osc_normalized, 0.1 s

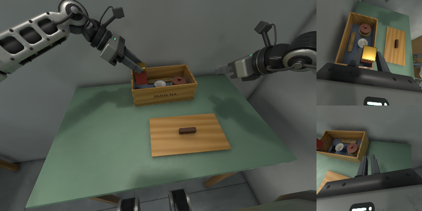R 473 -295 158, 71 29 -64, 37 -93 0, 10. L 519 -2 175, -2 -71 -71, -100 2 1, 40. Base. Head -9 49. Camera 118 -12 415, 65 -10 -75, -15 -99 0

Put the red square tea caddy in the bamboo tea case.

[0.000, 0.000, 0.000, 0.000, 0.000, 0.000, 0.82, 0.031, -0.010, -0.080, 0.000, 0.000, 0.000, 0.42, 0.000, 0.000, 0.000, 0.000, 0.000]
